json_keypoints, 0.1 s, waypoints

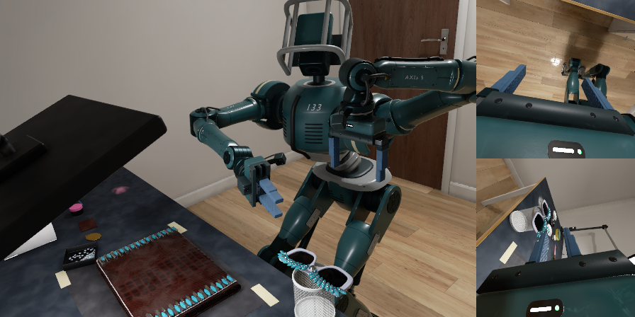R 490 284 948, 24 94 -22, 6 21 97, 30. L 314 362 999, 0 0 -100, 0 -100 0, 110. Camera 980 863 1372, -53 -76 -37, -79 60 -11
{"right": {"points": [460.5, 170.7, 975.1, 487.9, 278.7, 923.8, 491.1, 289.4, 972.7]}, "left": {"points": [314.4, 361.9, 1118.6, 314.5, 296.9, 998.6, 314.5, 426.9, 998.6]}}

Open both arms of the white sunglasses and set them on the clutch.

{"right": {"points": [462.2, 179.0, 892.2, 490.9, 293.2, 858.2, 492.4, 296.7, 908.2]}, "left": {"points": [314.7, 361.8, 1117.5, 314.7, 296.8, 997.5, 314.7, 426.8, 997.5]}}
